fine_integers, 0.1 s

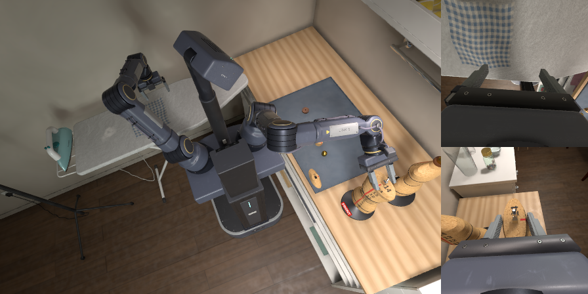R -402 -468 316, -77 0 -64, 0 100 0, 53. L 441 221 302, 0 0 -100, 0 -100 0, 110. Base. Camera -534 21 1260, 48 0 -87, -34 -92 -19
-40230,-46811,31638,-24,-22662,2,5322,44121,22138,30161,-31409,-1,18,11000,0,0,0

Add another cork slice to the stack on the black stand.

-40244,-46828,30103,-23,-22664,1,6822,44118,22133,30189,-31408,0,15,11000,-16,4,1
